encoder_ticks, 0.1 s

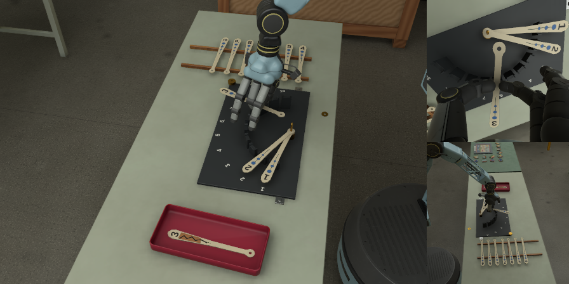R joints 29 30 20 114 -5 34 -58, 662 -96 97, 9 11 -99, 63 76 14, 5, tips 0 -17 159, 30 95 176, 0 12 160, -30 95 176. Torso joints 507. Camera 855 937 1008, -3 -70 -71, -100 8 -4
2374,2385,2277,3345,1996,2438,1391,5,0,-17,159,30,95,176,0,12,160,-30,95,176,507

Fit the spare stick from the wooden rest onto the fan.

2408,2397,2338,3347,1974,2458,1258,0,0,-12,157,30,95,176,0,3,155,-30,94,176,507
